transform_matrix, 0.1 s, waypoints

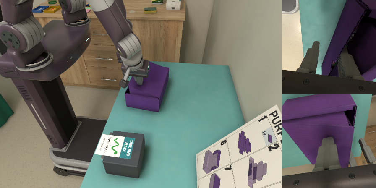R 436 -107 124, 4 41 -91, -100 7 -2, 0. L 374 -5 68, 14 -25 -96, 99 -1 15, 39. Base. Camera 572 -717 599, -16 73 -66, 98 18 -4
right matrix: -0.059 -0.997 0.045 0.436 -0.908 0.072 0.413 -0.107 -0.415 -0.017 -0.909 0.124; gripper: 0.000
left matrix: 0.050 0.989 0.137 0.374 0.967 -0.014 -0.255 -0.005 -0.250 0.146 -0.957 0.068; gripper: 0.039
base: 0.000 0.000 0.000

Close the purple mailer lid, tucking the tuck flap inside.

right matrix: -0.058 -0.997 0.044 0.434 -0.907 0.071 0.414 -0.107 -0.416 -0.016 -0.909 0.122
left matrix: 0.051 0.988 0.143 0.374 0.967 -0.013 -0.253 -0.005 -0.248 0.151 -0.957 0.083
base: -0.001 0.001 0.000
